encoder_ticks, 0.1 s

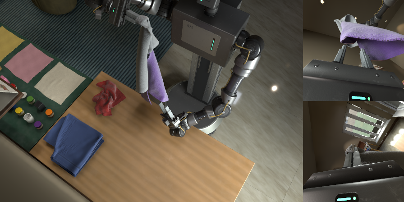R joints 132 38 -86 75 -13 56 4, 500 -100 1667, 0 100 -8, 50 -7 -86, 2. L joints 32 4 -61 59 57 81 23, 507 10 1092, -7 -51 86, -23 -83 -51, 42. Torso joints 806. Base. Camera 1091 356 2482, -37 -27 -89, -54 84 -3
3547,2479,1075,2901,1904,2681,2099,2,2416,2096,1358,2715,2692,2968,2304,42,806,0,0,2048

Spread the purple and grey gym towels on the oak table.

3545,2479,1077,2902,1906,2679,2100,0,2410,2063,1385,2696,2700,2997,2277,42,806,0,0,2048
